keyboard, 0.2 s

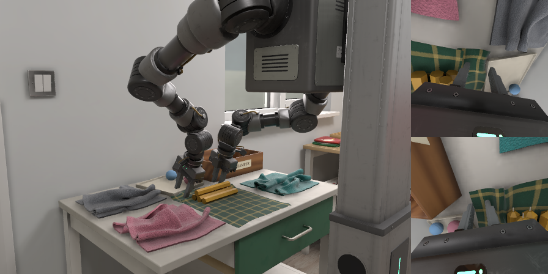R 47 390 1344, -23 94 24, 65 33 -69, 26. L -85 379 1199, -30 90 32, -62 -44 65, 43. Base. Camera 410, 0 15 99, 100 0 0

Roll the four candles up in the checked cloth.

R> a1 w1 k2 l2 L> r1 k5 l5 x15
